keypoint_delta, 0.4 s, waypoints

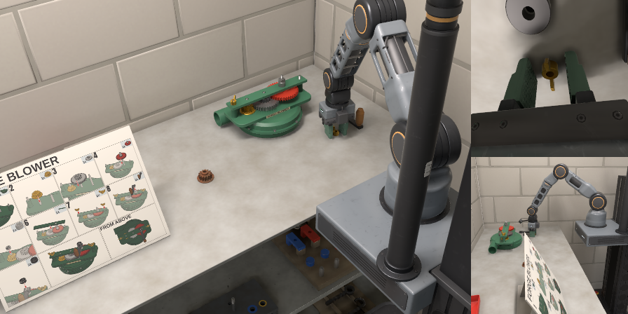R 241 1000 1371, 0 100 0, 96 0 27, 36. Base. Camera 1015, -4 62 78, 100 7 0

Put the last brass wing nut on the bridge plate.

R500500500535500510465500490 B500500500
